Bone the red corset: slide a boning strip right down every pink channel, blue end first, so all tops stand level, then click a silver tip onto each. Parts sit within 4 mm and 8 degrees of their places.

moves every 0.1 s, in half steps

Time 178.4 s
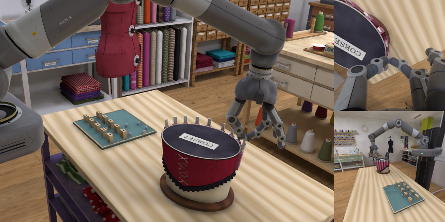C525 R563628490494600501600506496002t500485675i530595676m500510677r470595676e475526480

R497512500
R499514501
R499514501
R499516501
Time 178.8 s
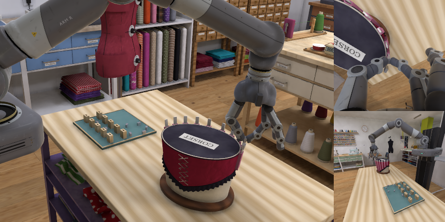C525 R563630490494600501600506495002t500486675i530595676m500511677r470595676e475526480

R497518500
hold
R500500500
hold
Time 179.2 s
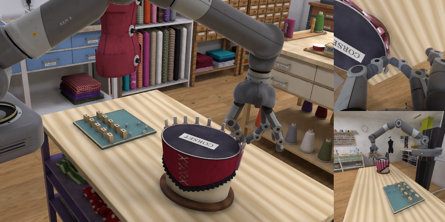C525 R563630490494600501600506496002t500485675i530595676m500510677r470595676e475526480

hold
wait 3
Rt500513495m500477488
R500500500t500506498m500489495
Rt500499500m500501500
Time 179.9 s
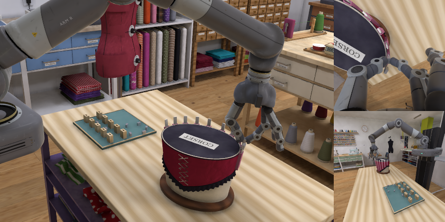C525 R563630490494600501600506496003t500485676i530595676m500511677r470595676e475526480

R501496499t500499500m500502500
R501486499t500497500m500502500
R501474501t500496500m500503500
R488462517t500494500i500511494m500506500r500511494
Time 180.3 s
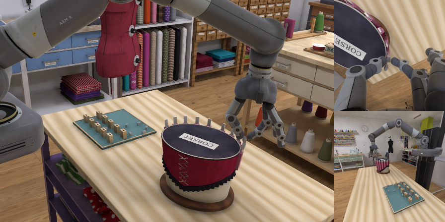C525 R563627490494600500600506495010t500481676i530595676m500515678r470595676e475525480

R472456534t500496500i500517491r500517491
R451466556500502500500t500498500i500517490r500517490
R435486571500504500500i500516489r500515490
R431500578500504500500i500512491r500513490
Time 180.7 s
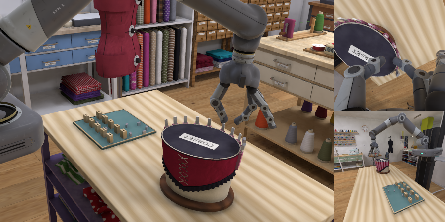C525 R552621503494600501600506494017t500478676i530616664m500519678r470616664e467517485

R431504578499504499500i500510492r500510492
R429510577499504499500r500506495
R428518575500504500500i500503497r500503497
R432524574r500502499
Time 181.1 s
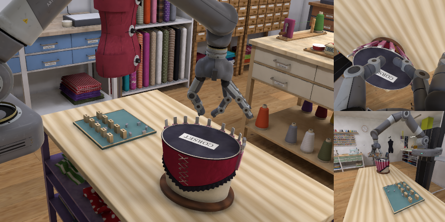C525 R536624520496600500599504490018t500478676i530623659m500519678r470624657e457510492

R434526573500502500500i500502498
R432530574500504500500i500504497
R432534574501504499500
R434536573500504497500i500502498
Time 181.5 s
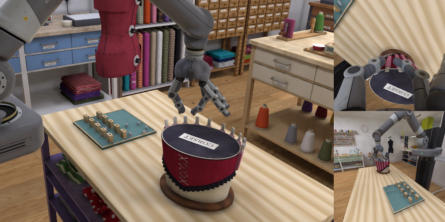C525 R524630535496600501599504488018t500478676i530624657m500519678r470624657e450509499

R435536571
R435536571500502500500
R435538571500504500500
R434538570501504499500
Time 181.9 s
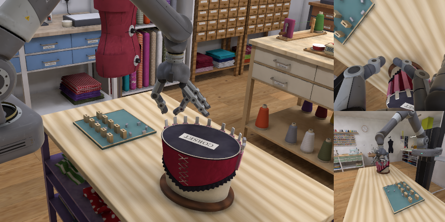C525 R508640553497600500599503485018t500478676i530625657m500519678r470624658e445510508

R434538570500504497500
R435536571
R434538573501502499500
R435538571501504499500
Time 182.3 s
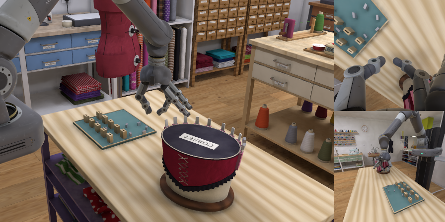C525 R493648569499600500598501483018t500478676i530625657m500519678r470624658e439514517

R435536571
R434536573500504500500
R435538571500504497500
R435540571500504497500
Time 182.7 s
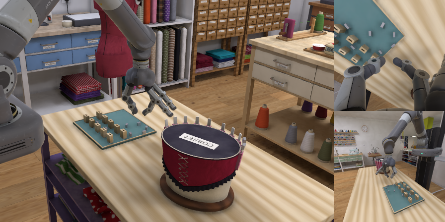C525 R479656585500600499598500480018t500478676i530625657m500519678r470624658e433521528

R435540569501504499500
R441542563
R451540554501502499500
R468534533
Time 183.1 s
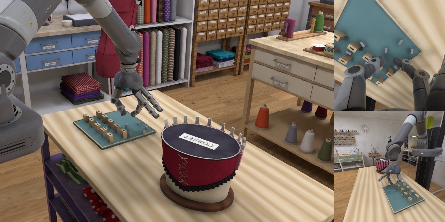C525 R467665598500600499597499477018t500478676i530625657m500519678r470624658e426529537

R484526515
R496514504
hold
hold
hold
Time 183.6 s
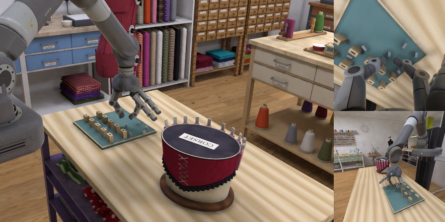C525 R466668599501600500597499477018t500478676i530625657m500519678r470624658e425532539

R501500499
hold
R501500499
hold
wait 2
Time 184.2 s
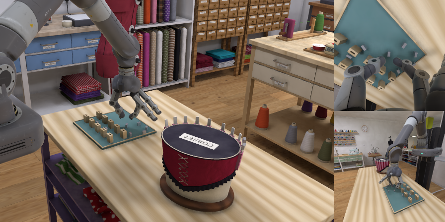C525 R466668599500600500597500477018t500478676i530625657m500519678r470624658e426532539

R500508500500504500500
R501516501500506500500
R501528501
R500534500
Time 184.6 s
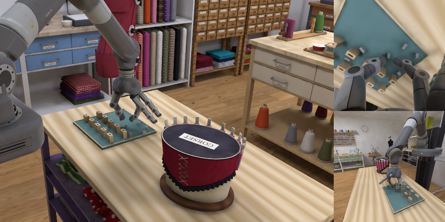C525 R467672599500600500597500475018t500478676i530625657m500519678r470624658e426535540

R499532499
R500524500
R501518499
R501514499
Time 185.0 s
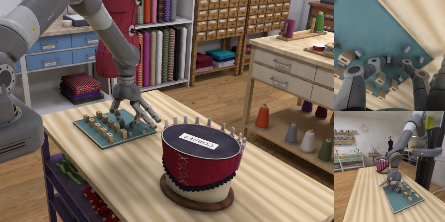C525 R467677599500600500597500475018t500478676i530625657m500519678r470624658e427538542

hold
hold
Rt500504500m500497500
Rm500496500
Rt500504500m500496500
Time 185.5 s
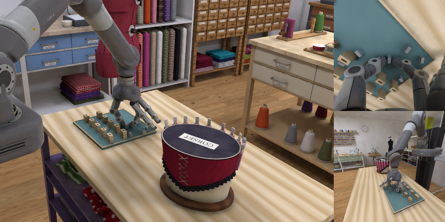C525 R466678599500600500597500475014t500480676i530625657m500517678r470624658e427538542

Rt500505500m500496500
Rt500505500m500496500
Rt500505500m500496500
Rt500506499m500496500
